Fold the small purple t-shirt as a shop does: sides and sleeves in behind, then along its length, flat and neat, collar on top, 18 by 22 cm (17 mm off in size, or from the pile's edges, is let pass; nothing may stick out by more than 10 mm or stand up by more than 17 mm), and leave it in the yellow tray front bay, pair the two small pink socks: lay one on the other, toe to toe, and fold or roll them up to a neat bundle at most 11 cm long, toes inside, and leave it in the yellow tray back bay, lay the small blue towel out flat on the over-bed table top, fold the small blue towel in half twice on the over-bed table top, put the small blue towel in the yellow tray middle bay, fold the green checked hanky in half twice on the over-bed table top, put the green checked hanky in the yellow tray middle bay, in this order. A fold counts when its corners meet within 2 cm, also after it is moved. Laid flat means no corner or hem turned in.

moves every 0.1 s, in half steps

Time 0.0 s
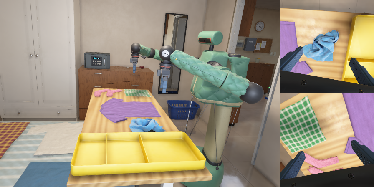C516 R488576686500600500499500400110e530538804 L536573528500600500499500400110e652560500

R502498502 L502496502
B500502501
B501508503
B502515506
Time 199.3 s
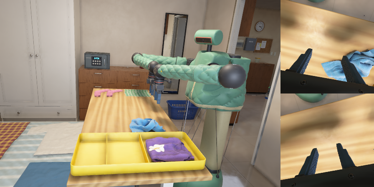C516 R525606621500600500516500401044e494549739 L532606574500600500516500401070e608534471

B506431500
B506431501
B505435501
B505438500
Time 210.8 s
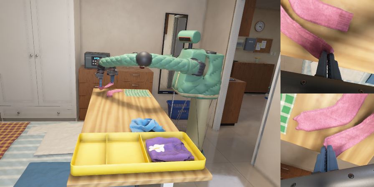C516 R432616739500600500428500431003e487555853 L411616689500600500518500402004e510536612

R535478520 L534480516500504500500
R538484513500504500500 L537488509
R538496501 L540502497
R539510487 L538514485
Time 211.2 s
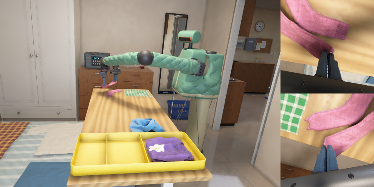C516 R439614742499600499426499433003e490554858 L419614691500600499516499401004e512533608

R536518481 L534520482
R536522483 L532524484
R532526486 L533526488500502500500e503520490
R533530488 L531528488e503516492
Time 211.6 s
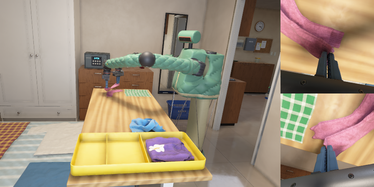C516 R446619738500600500426499433003e489557857 L426620688500600499516499401004e515535602

R529532488e492514483 L527530489
R525534491e494518487 L525532491
R521534491 L519536492
R517540494 L515538492
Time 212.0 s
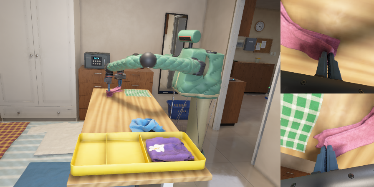C516 R451627736500600500426500433003e489560857 L431627686500600499515500401004e517537599

R511536495 L513536494
R508526497 L506522497
R504514500 L504514500
R502508500 L504508500
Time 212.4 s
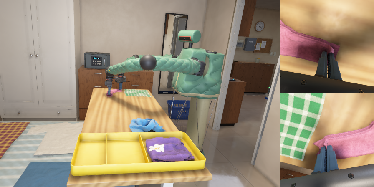C516 R453634736500600500426500433003e489563856 L432634685500600499515499401004e517541598

hold
L502498500
hold
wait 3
R504496500500500500530 L502496498500500500522
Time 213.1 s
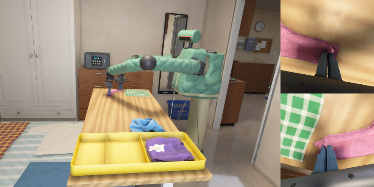C516 R453634736500600500426499433003e489564856 L432634685500600499515499401004e517541599

R504494501 L504494498
R504494503 L503494496
R507494505 L503494492
R511496507 L504496485
